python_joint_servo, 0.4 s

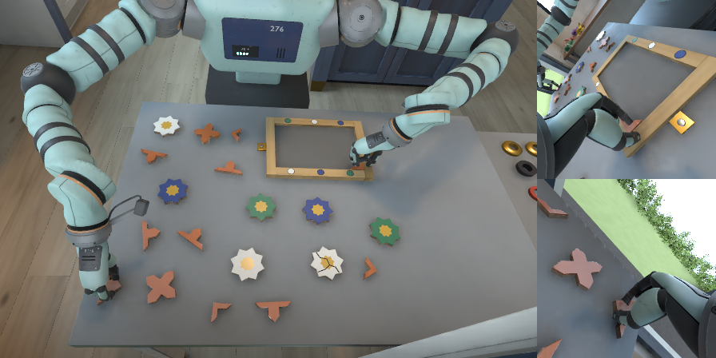R joints 74 59 -51 82 78 -77 63, 676 -267 873, 0 0 -100, 100 -1 0, 7, tips 13 27 104, 13 54 105, 5 38 53. L joints 55 92 -42 128 131 -76 -22, 386 256 885, 1 19 -98, 0 98 19, 7, tips 13 -26 104, 14 -54 105, 5 -38 52. Torso joints 167. Base. Camera 843 -25 1482, -56 7 -83, 1 100 7
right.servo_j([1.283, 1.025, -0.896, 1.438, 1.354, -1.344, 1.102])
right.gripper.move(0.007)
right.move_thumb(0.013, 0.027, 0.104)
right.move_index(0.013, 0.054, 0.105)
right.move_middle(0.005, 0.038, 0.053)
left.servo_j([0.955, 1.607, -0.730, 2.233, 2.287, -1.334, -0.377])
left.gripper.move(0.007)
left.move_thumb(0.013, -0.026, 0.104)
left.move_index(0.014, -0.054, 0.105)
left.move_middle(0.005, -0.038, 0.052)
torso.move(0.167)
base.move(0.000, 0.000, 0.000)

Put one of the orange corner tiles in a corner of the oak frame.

right.servo_j([1.284, 1.024, -0.896, 1.436, 1.354, -1.344, 1.101])
right.gripper.move(0.000)
right.move_thumb(0.014, 0.036, 0.102)
right.move_index(0.014, 0.045, 0.102)
right.move_middle(0.005, 0.037, 0.054)
left.servo_j([0.949, 1.616, -0.727, 2.238, 2.290, -1.329, -0.382])
left.gripper.move(0.011)
left.move_thumb(0.012, -0.021, 0.104)
left.move_index(0.013, -0.056, 0.105)
left.move_middle(0.005, -0.036, 0.057)
